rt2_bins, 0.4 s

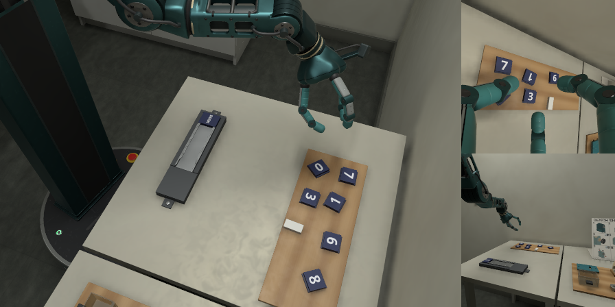R 641 211 930, 63 -33 -70, -10 -93 34, 53, tips 0 -35 153, 30 17 153, -30 17 153. Camera 773 -390 1606, -32 49 -81, 83 55 0

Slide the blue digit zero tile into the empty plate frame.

0 128 128 98 128 128 128 162 128 128 128 128 128 128 128 128 128
